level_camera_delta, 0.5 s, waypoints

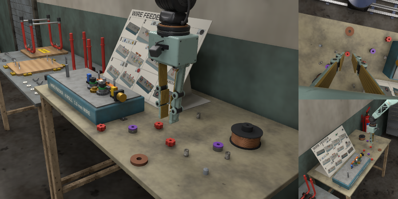R 64 369 789, -1 100 1, -65 -1 76, 33. Base. Camera 1308, 0 38 92, 100 -1 0

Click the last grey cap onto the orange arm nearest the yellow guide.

R598559361499514499500
